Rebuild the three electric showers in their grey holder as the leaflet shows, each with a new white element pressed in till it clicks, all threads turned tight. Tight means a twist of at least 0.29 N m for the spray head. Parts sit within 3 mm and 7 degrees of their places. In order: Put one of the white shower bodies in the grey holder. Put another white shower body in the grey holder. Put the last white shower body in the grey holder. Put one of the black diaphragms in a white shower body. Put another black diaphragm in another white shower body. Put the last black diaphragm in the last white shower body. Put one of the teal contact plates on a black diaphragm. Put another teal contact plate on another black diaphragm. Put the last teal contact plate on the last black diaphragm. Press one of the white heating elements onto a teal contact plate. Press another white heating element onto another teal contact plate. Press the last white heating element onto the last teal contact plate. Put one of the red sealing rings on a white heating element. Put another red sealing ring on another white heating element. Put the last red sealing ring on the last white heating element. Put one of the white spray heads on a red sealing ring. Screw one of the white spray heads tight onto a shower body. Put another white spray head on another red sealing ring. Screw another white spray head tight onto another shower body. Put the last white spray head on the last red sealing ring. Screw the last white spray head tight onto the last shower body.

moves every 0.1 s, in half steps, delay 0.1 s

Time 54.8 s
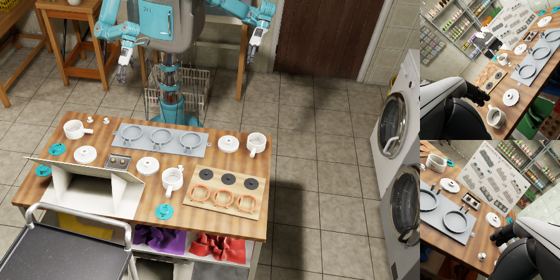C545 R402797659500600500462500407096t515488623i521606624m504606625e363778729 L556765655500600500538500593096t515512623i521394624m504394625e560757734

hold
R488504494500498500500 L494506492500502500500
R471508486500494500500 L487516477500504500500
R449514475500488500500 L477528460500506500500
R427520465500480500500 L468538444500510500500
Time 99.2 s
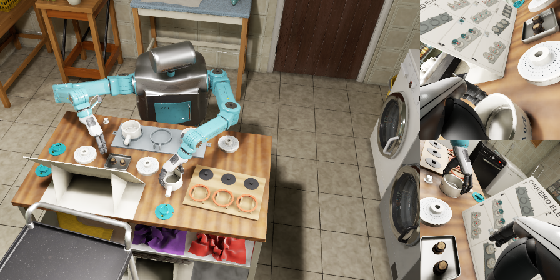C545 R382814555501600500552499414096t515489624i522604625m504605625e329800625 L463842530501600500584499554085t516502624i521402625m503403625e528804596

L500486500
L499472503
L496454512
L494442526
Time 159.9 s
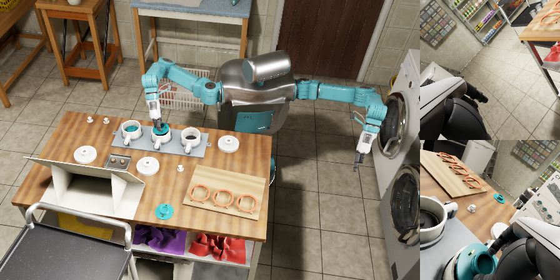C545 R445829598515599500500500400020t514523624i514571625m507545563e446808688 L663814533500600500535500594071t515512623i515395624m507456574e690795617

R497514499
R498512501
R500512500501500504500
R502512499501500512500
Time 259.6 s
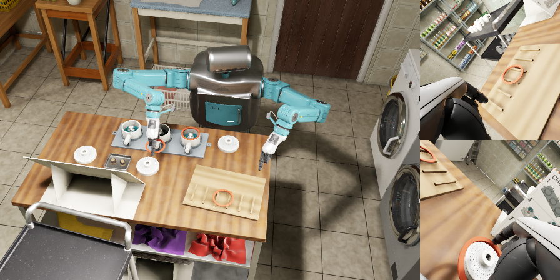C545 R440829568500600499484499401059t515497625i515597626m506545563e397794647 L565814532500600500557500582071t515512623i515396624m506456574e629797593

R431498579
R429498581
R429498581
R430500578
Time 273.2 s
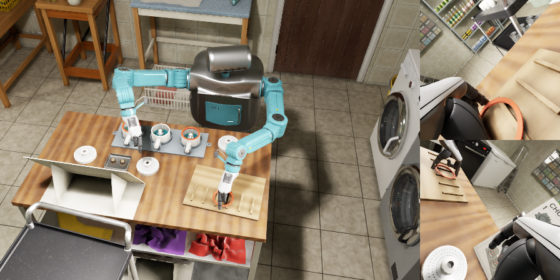C545 R425814554500600500529500404046t515504625i515589625m506543575e400791642 L519845504500600500531500595062t515506624i515402626m506456574e580805577

Lt500491502i500503501m500500499
L500502500t500485503i500508502m500500497
Lt500485502i500512502
Lm500500497
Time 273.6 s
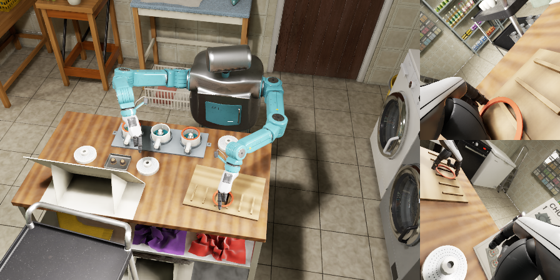C545 R425814554500600500529500404046t515504625i515589625m506543575e400791642 L519845504500600500531500595060t515503625i515401626m506456572e580805577

Lm500500497
Li501512502m500500497
L500494500m500500497
L499482503
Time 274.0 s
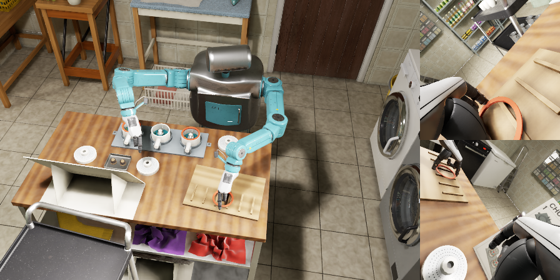C545 R425814554500600500529500404046t515504625i515589625m506543575e400791642 L519845504500600500531500595059t515503625i515402626m506456569e580805577

L498470518m500500497
L495466542
L492468566
L489470586m500500497e543476502
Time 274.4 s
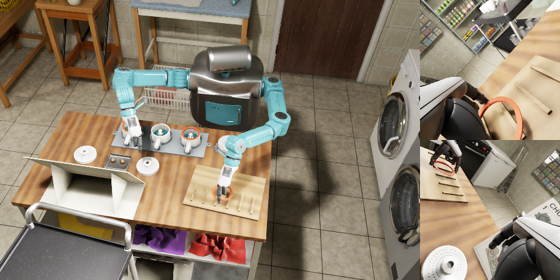C545 R425814554500600500529500404046t515504625i515589625m506543575e400791642 L518838512500600500531500595059t515503625i515402626m506456565e585802577

L487472597e539474504
L486474602e531476506
L487476604t501488501i500512502m500499499e521480505
L487476604e513480505
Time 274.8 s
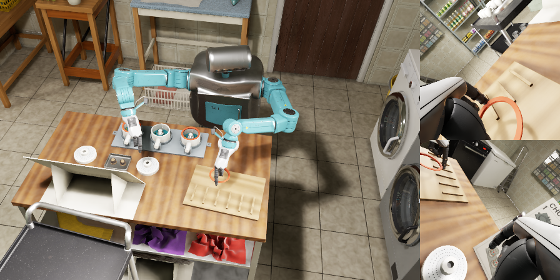C545 R425814554500600500529500404046t515504625i515589625m506543575e400791642 L515832533499600499531501595059t515503625i515402626m506456563e592797579

L487478604e506478505
L487478604e499476506
L487480601e495474506
L487486594
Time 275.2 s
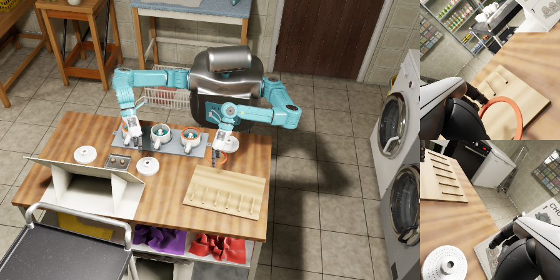C545 R425814554500600500529500404046t515504625i515589625m506543575e400791642 L512828555499600499530501595060t515503625i515402626m506455563e593792580

L489492576
R500502500 L492500555502502499500
L494504533
L499504516
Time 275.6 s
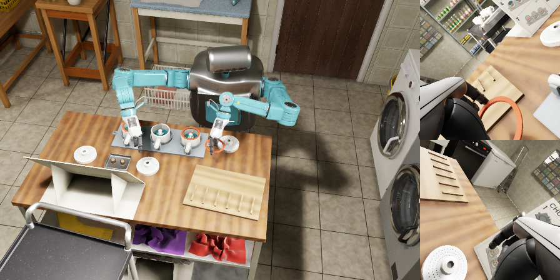C545 R425814555500600500529500404046t515504625i515589625m506543575e400791642 L511827567500600499531501595060t515503625i515402626m506455563e591790580

L499502503502500499500
hold
hold
hold
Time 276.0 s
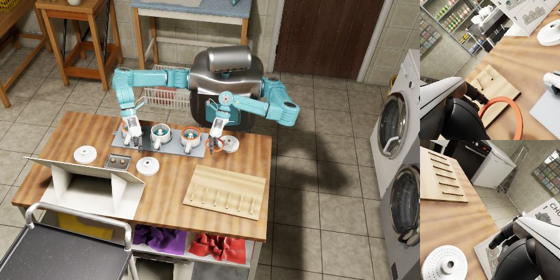C545 R425814555500600500529500404046t515504625i515589625m506543575e400791642 L511828568500600500531500595060t515503625i515402626m506455563e590790580

hold
L498500501
hold
L498500501
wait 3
B498494500
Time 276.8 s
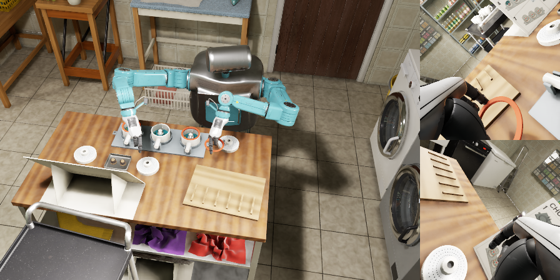C545 R425814555500600500529500404046t515504625i515589625m506543575e400791642 L510828568500600500531500595060t515503625i515402626m506455563e590790580

B495483500
B492472500
B489461500
R498500501 B487453500
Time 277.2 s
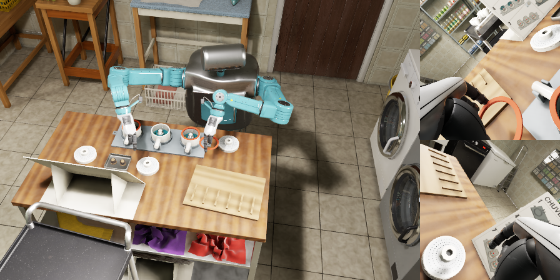C545 R414814559500600500529500404046t515505625i515589625m506543575e389791647 L500828573500600500531500595060t515503625i515402626m506455563e579790585

B485446501
B483442501
B482440500
B483440500
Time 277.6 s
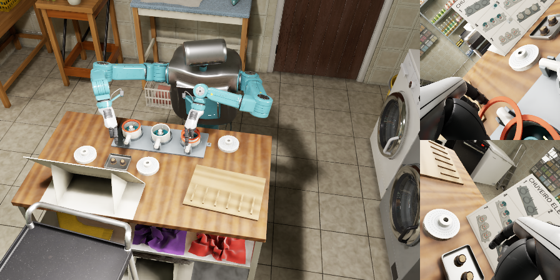C545 R390814571500600500529500404046t515505625i515589625m506543575e365791658 L476828584500600500531500595060t515503625i515402626m506455563e556790596

B484442500
B485447501
B487454501
B489463500
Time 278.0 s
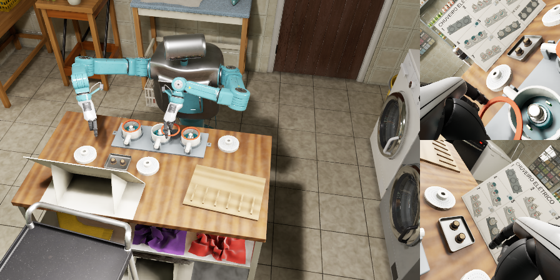C545 R370814580500600500529500404046t515505625i515589625m506543575e347791666 L456828594500600500531500595060t515503625i515402626m506455563e538790605

B492473500
B496484500
hold
hold
